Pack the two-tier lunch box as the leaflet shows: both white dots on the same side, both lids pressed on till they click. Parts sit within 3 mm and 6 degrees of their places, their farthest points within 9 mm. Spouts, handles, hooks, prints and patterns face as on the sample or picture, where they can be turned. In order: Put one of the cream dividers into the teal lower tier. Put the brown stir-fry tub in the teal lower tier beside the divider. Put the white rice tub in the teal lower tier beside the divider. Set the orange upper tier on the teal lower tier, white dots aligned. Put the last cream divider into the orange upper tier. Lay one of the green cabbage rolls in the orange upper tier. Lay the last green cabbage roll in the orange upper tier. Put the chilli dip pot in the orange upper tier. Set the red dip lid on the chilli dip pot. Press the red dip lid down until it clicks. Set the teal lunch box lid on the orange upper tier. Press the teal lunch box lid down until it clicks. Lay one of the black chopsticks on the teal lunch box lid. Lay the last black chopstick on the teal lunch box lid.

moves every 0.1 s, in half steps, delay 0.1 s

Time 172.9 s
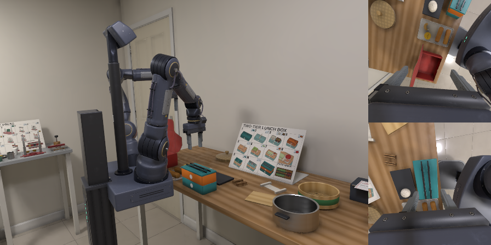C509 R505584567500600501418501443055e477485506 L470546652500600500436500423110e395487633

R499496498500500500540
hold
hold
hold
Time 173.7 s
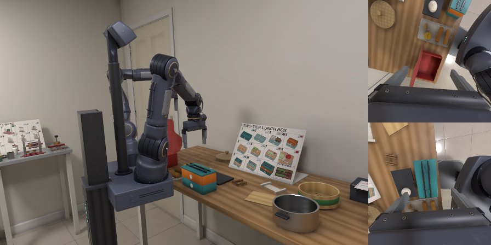C509 R505582567500600500418500443110e477485505 L470546652500600500436500423110e395487633

hold
hold
hold
hold
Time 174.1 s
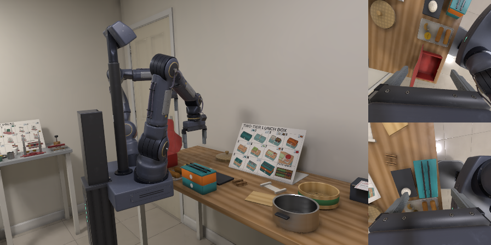C509 R505582567500600500418500443110e477485505 L470546652500600500436500423110e395487633

hold
hold
hold
hold
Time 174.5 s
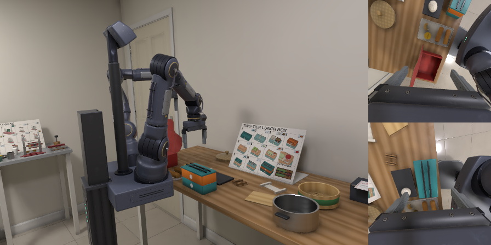C509 R505582567500600500418500443110e477485505 L470546652500600500436500423110e395487633

done
